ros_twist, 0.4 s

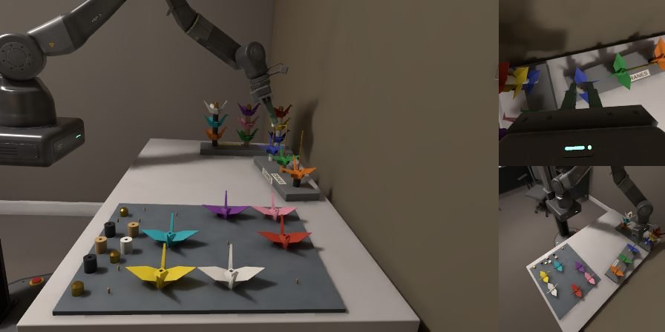R 786 155 172, 42 -4 -91, -10 -100 0, 20. Base. Camera 598 -1026 381, 9 95 -31, 99 -7 7

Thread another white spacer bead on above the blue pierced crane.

twist: {linear: {x: 0.000, y: 0.000, z: -0.136}, angular: {x: 0.00, y: 0.00, z: 0.00}}
gripper: {position: 0.000}
cmd_vel: {linear: {x: 0.000, y: 0.000}, angular: {z: 0.000}}
